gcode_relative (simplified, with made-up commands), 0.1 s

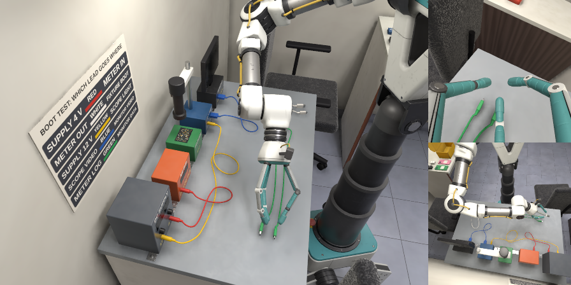R 403 177 893, 19 74 -64, 92 -36 -15, 33, tips 0 -23 200, 20 11 200, -20 11 199. Base. Camera 625 592 1635, -12 -69 -71, -99 16 0

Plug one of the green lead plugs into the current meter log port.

G91 G1 X-8.8 Y-3.0 Z-8.0 A-2.9 B-2.3 C0.2 S32.7
